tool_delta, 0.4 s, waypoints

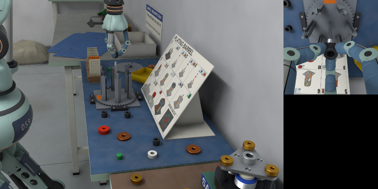R -91 357 1133, 0 100 0, 31 -1 95, 16, tips 0 -16 146, 14 8 146, -14 7 146. Base. Camera 556, 1 43 90, 100 -3 0

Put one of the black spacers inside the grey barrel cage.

R498498558500500500485t500510496i486492493m513495494 B500500500
